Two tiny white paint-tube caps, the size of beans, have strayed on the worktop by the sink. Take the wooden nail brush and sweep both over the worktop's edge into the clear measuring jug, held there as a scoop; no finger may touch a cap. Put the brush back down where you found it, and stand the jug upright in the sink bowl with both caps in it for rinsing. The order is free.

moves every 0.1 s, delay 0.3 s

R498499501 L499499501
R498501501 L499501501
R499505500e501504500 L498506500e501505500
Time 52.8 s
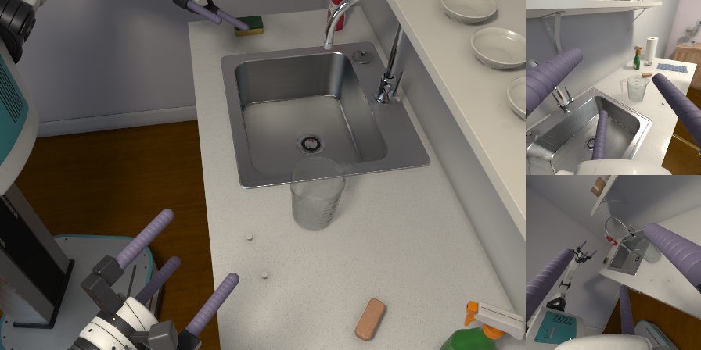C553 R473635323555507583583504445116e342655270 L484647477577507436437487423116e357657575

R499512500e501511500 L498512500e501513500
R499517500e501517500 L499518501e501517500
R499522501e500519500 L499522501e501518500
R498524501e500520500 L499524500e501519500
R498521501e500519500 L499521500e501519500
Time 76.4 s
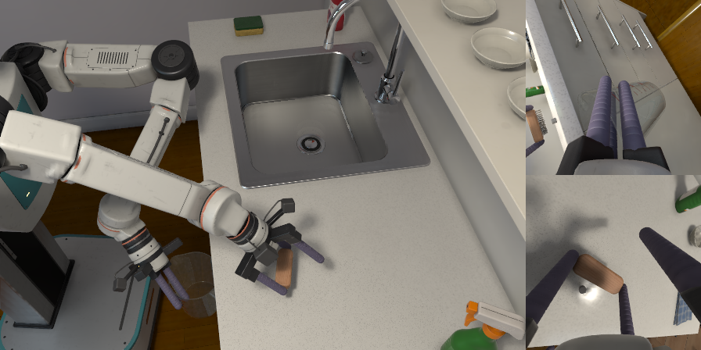C553 R514723359564577492576436490102e394614356 L448757353552564443430570515015e441687480

R477502503
R474499504
R474498504
R474499504
R475500504
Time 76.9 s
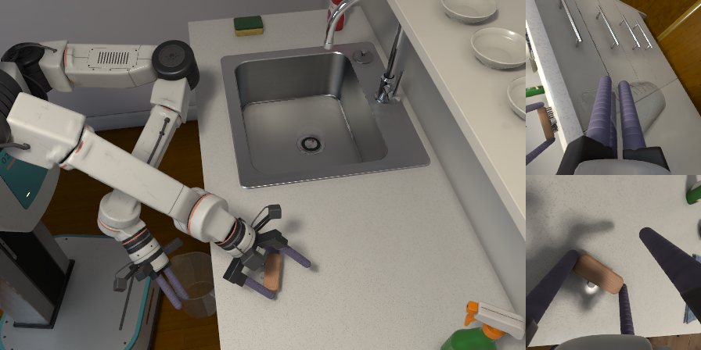C553 R506728360564576492576435491102e393613367 L448757354552564443430570515015e441687480

R475500504
R474499504
R474499504
R474499504
R474499503
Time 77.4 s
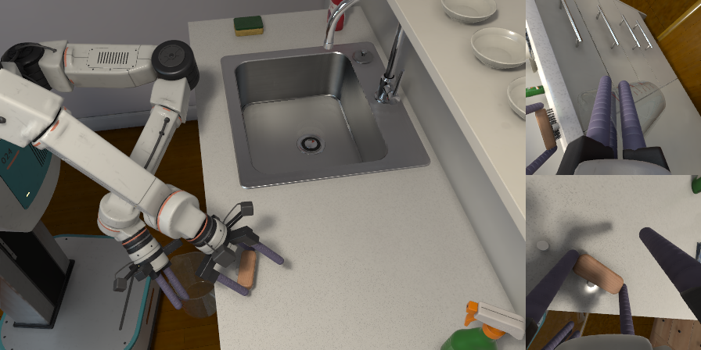C553 R493729362564576492576435490102e384609377 L449757354552564443430570515015e441687480

R476498503e486495500
R482494503e488494492
R490490502e490493488
R499485503500498501500e493493481
R507483507500496500500e497495475
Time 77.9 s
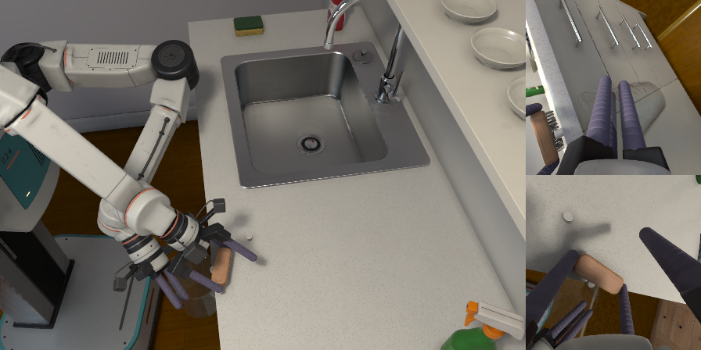C553 R479728364564576492576435490102e374606384 L448757354552564443430570515015e441687480

R517485515500492500500
R523491525500488500500
R528496531500484500500
R529499535501482500500
R529499535501482500500
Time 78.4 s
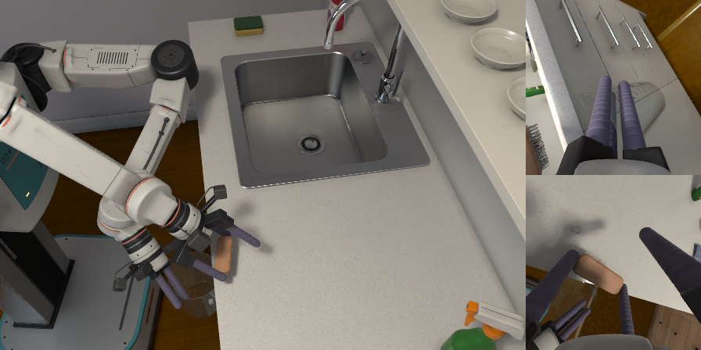C553 R485721371564577499577436500102e372603369 L448757354552564443430570515015e441687480

R528499534500482499500e535522451 L499499500
R524500530501484499500e534526456
R520504525501487499500e530527466
R512510517500492499500
R503515508500496500500
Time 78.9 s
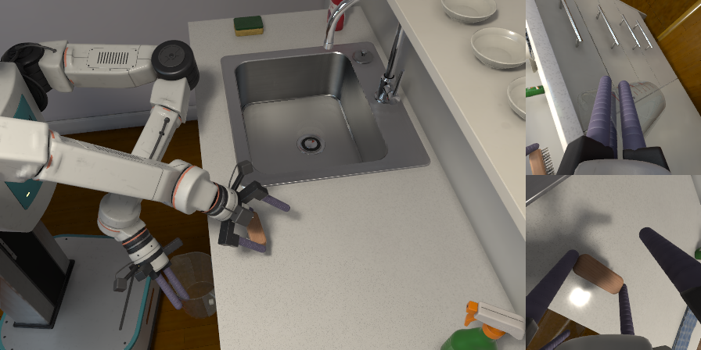C553 R501721389560577520573436525102e389613345 L449757353552564443430570515015e441687480

R492513501
R484510495
R479504492
R477500492
R476499492500500500500
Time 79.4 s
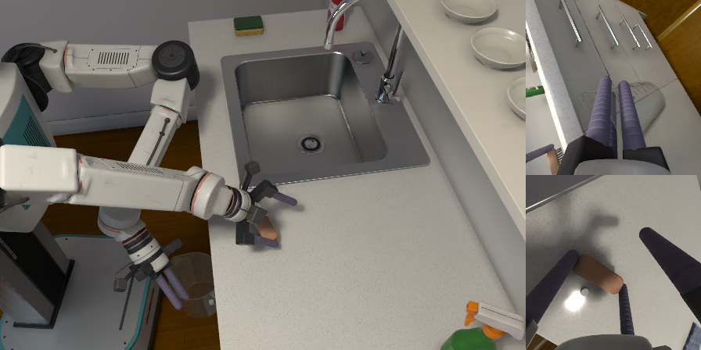C553 R502728392559577525570436531102e395618342 L449757353552564443430570515015e441687480

R476500491
R476500491
R476499491
R476499491
R476499491
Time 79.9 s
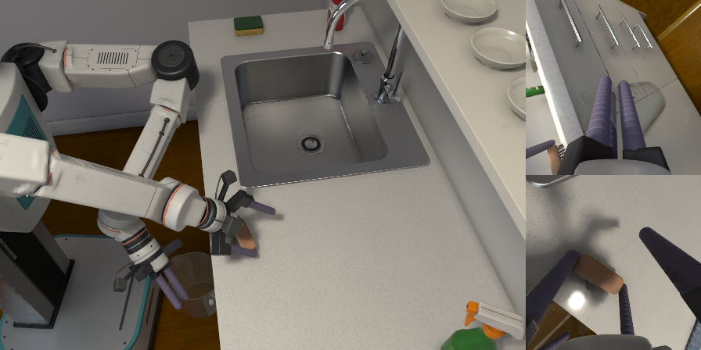C553 R490729387559576526570436530102e387611345 L449757353552564443430570515015e441687480

R477499491
R479497493
R488490496
R496484500
R501482502
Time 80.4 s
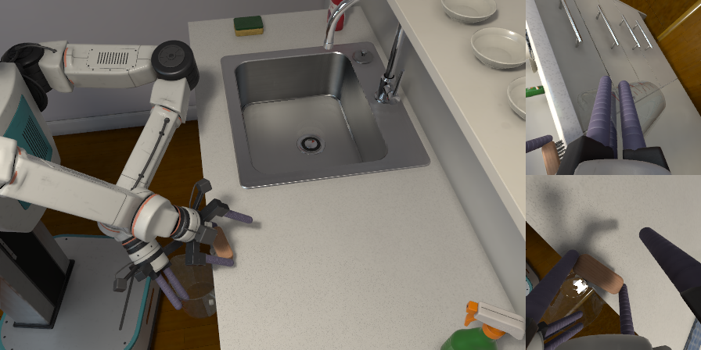C553 R477728381559576526570436530102e377607345 L449757353552564443430570515015e441687480

R502485502e497505479
R501490502e500504486
R500496501e502502495
Re503501499
hold
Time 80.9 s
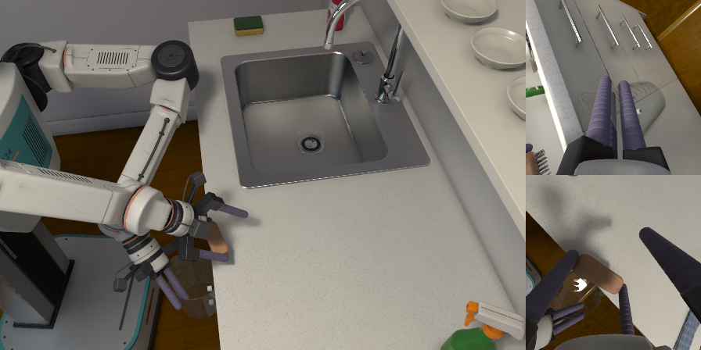C553 R476721381559577525570436530102e371607336 L449757353552564443430570515015e441687480

hold
hold
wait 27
R504499498500502500500 L493499502
R510499494500504500500 L485499503
R520499489500506500500 L476498504
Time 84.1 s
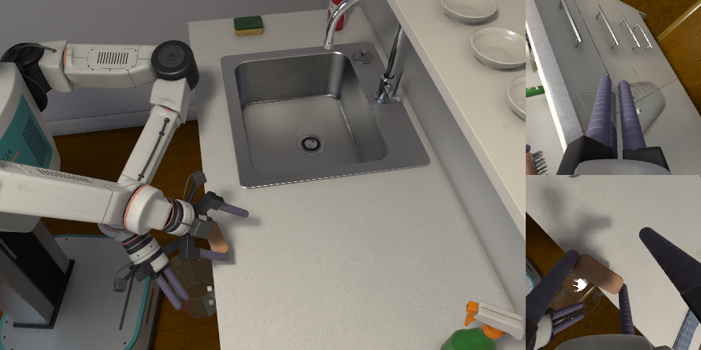C553 R476721381559577525570436530102e370607335 L449757353552564443430570515015e441687480

R530500482500509500500 L470497505
R538500477500512499500e525507513 L473491508
R542499474499514499500e527508516 L479482513
R544499474499514500500e529510517 L485470520
R544499474500514499500e530513517 L489461524500499500500
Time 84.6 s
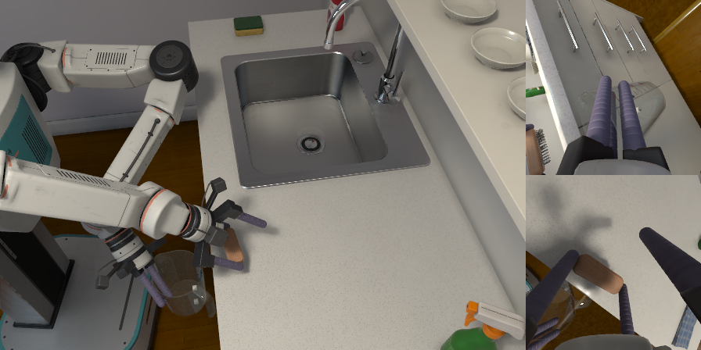C553 R488721374561577519574436521102e376608337 L437756355552564443430570515015e440686477

R544498473499515499500e531515515 L492456526
R544498472499515499500 L494453527
R544498473500515499500 L496452528501499499500e492475534
R544499473500515499500 L496452529e490478535
R544499473499515499500 L495452528500499500500e487477536
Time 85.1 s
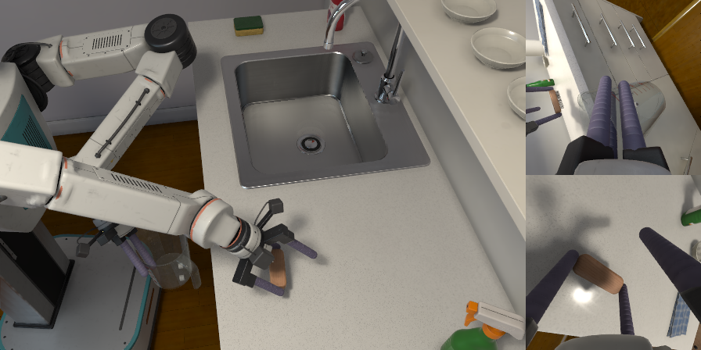C553 R515721357564577499577436499102e394616344 L431735368552564443430570514015e438670490

R543498473499514499500 L496452528500499500500e485480536
R541498474499514499500 L499454528500499500500e484485537
R538499476499513499500 L503458528500499500500e482488538
R531499481499511499500 L513466530500498499500
R524500485500509499500 L526474533500498499500
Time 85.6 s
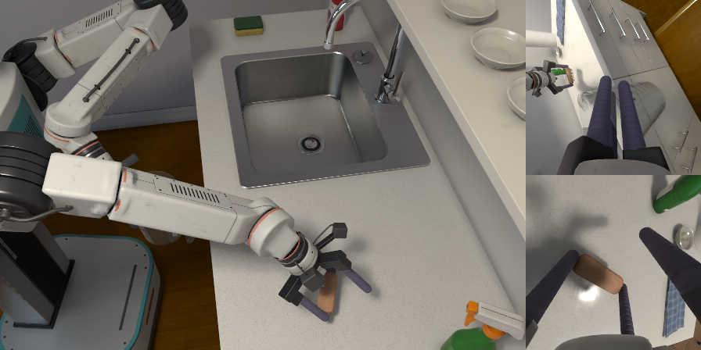C553 R540722341561577482574437478102e411631348 L429709384553564445430570513015e431658509

R519501488500507499500 L537484533500498500500
R514503491499506499500 L543494531500498500500
R510507492499507499500 L545499529500497499500
R507510494500508499500 L545499529500497499500
R503510496500507500500 L545499529500497500500e489519523
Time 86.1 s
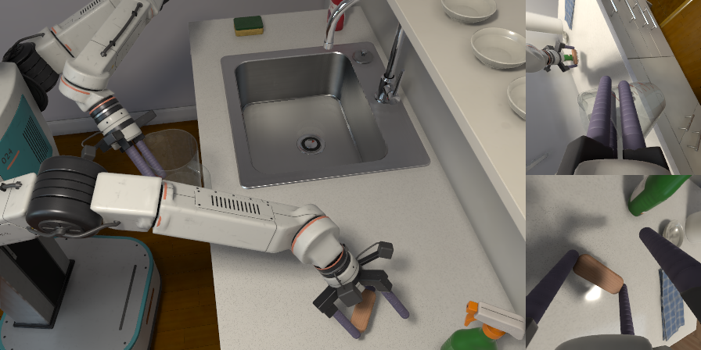C553 R553723333557577473569436466102e421644350 L442698400555564446429570511015e422659528

R500509498499505500514 L545499529
R499505500 L544500529501498499500
R498501500 L544500529501497499500
L545499528500497499500
L545499528500497499500
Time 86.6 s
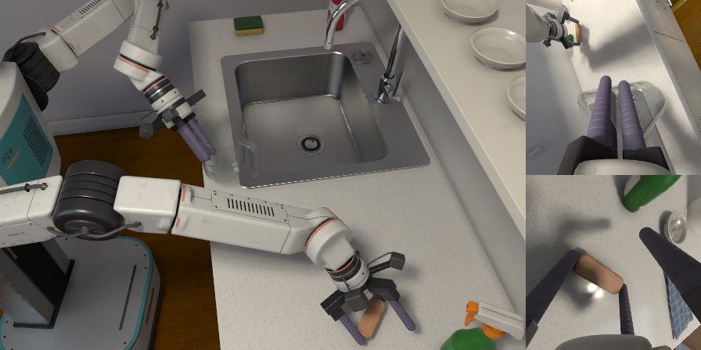C553 R556729331554577465565436459102e426653355 L469698416557564449429570508015e415669543

L545500529500497500500e499510503
L545500528500497500500e501511502
R498494500 L545499528
R498486499 L544498528501498499500
R497474499501500500500 L544498529501497499500
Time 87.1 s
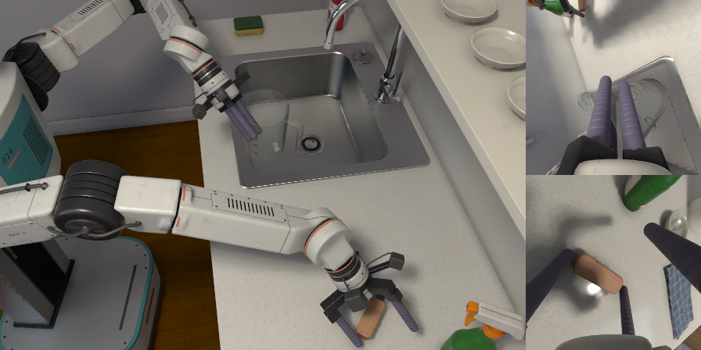C553 R556729331554577465565436459116e426653355 L494699432559564451428569504015e411674549

R496464499501500500469 L544500528500497499500
R487459497504497500500e487479483 L542506527500497499500
R476459495509494500500e476467468 L539514525
R468462492512492499500e468465457 L531526519501498499500
R462469492514490499500 L521538512
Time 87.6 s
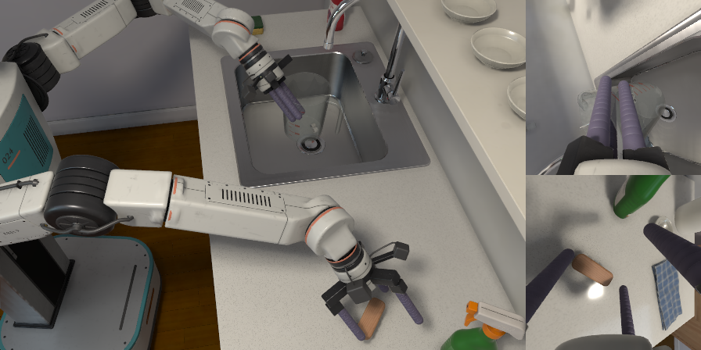C553 R555717331554577467565436459107e424649354 L520700448561564454428570501015e413676547

R460473492515489499500 L511547506500499499500
R461474492515489500500 L503550502e502525500
R464476494514490500500 L499551500e503525499
R467478494513491500500 L498552499e502523498
R474482496510492500500 L499548499
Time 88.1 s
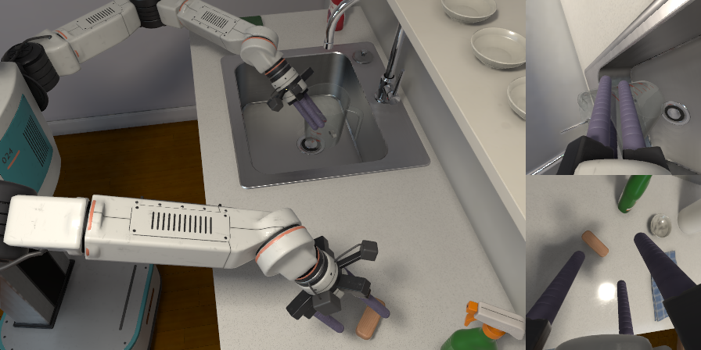C553 R537698327560580495571445456085e403629331 L534720457563564455428570500015e416684545

R482489497507495500500 L499543500
R490495499 L499531500
R496498500501499501500 L499520500
L498513501
L498510501
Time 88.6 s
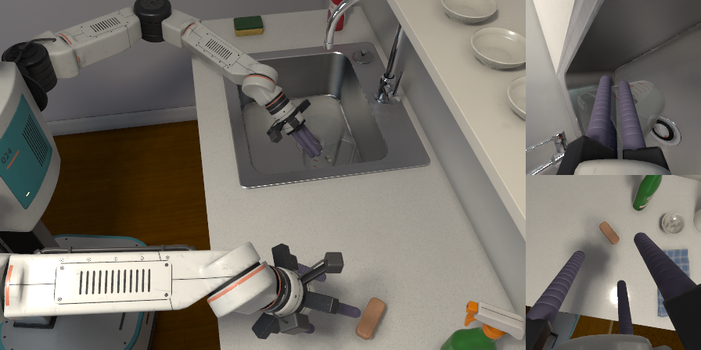C553 R523689325559578518576452457085e386629309 L534748456563564455429570500015e416697545

L498505500
hold
hold
hold
hold
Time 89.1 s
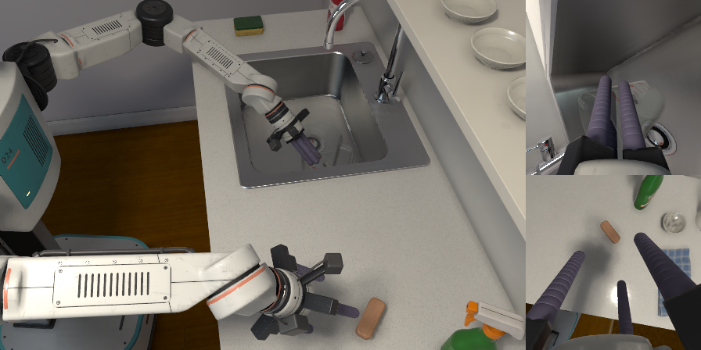C553 R523689325559579518577453457085e387630309 L534754456563564455429570500015e417699545

hold
R498499500
hold
hold
L499499500500499500531
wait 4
L499496501
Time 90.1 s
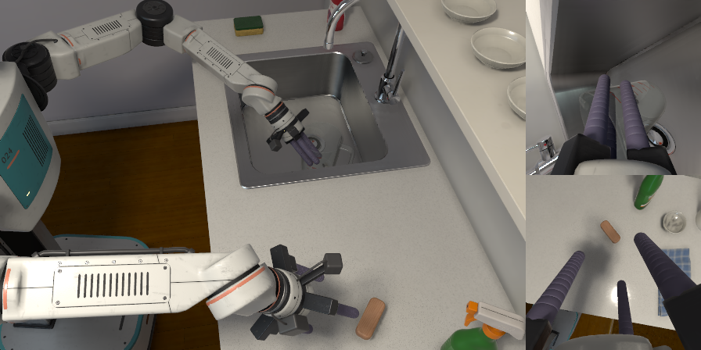C553 R523689325559579518577453457085e387630308 L534753456563564456428570499031e417699545

L498490501
L497478502
L495467502
L493458503e496487505
L492455505500500500539e495486506
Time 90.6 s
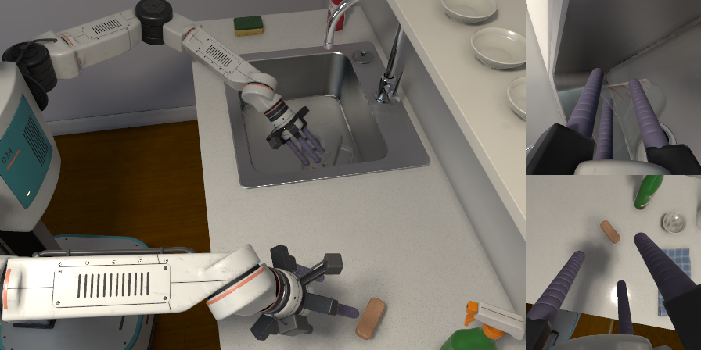C553 R523689325559579518577453457085e387630308 L534751457563564456428570499046e416698545

L486455508501500501500e492484508
L479458512
L473462517501500502500
L468466520502500503500
L465470521503500503500
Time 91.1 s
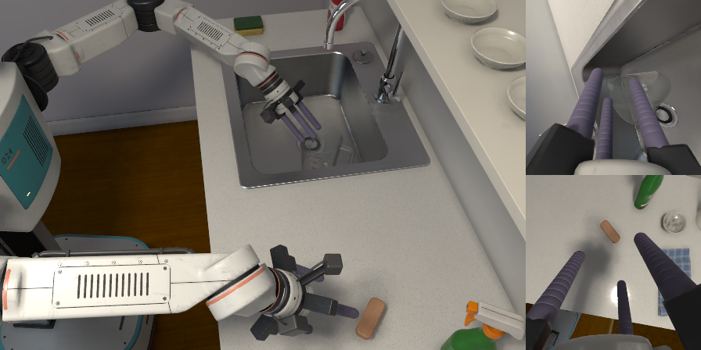C553 R523689325559579518577453457085e387630308 L528728460563565457428570500051e413689549

L464473522503500504500
L466476521502500504500
L470478518502500503500
L477484514
L485489508501500502500
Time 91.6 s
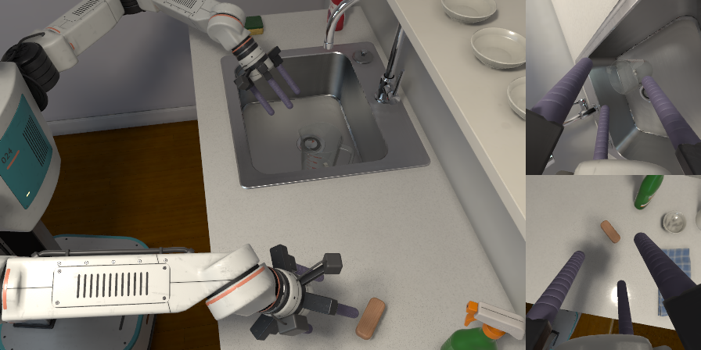C553 R523689325559579518577453457085e387630308 L510710471560569460425566502085e400682559

L493494504
L497498501
hold
hold
hold
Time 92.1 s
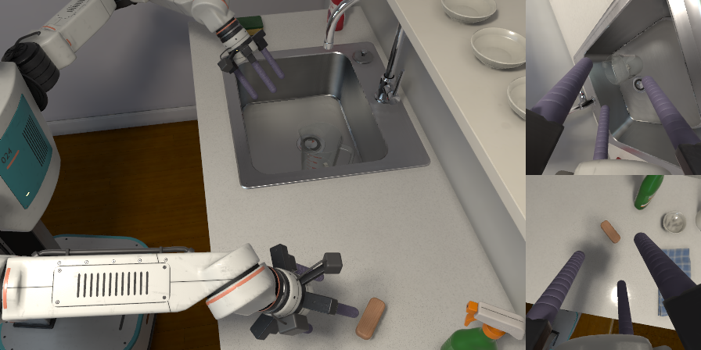C553 R523689325559579518577453457085e387630309 L502704477558572461423564503085e392680564

hold
hold
L499499499
hold
L499499499
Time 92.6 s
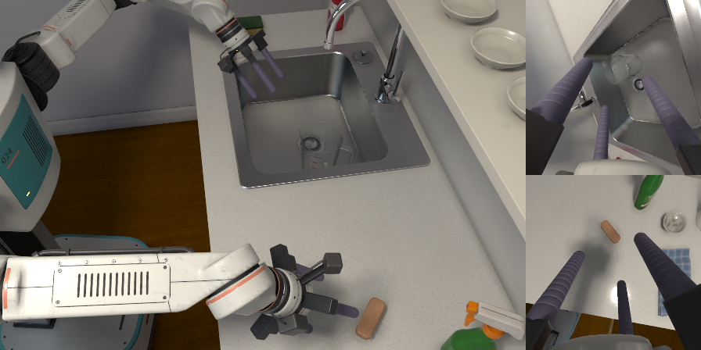C553 R523689325559579518577453457085e387630309 L502704477558572461423564503085e392680564

hold
hold
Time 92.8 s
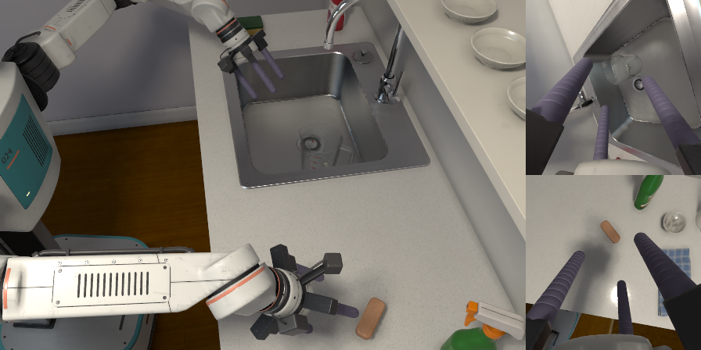C553 R523689325559579518577453457085e387630309 L502704477558572461423564503085e392680564

hold
hold
hold
hold
hold
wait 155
done
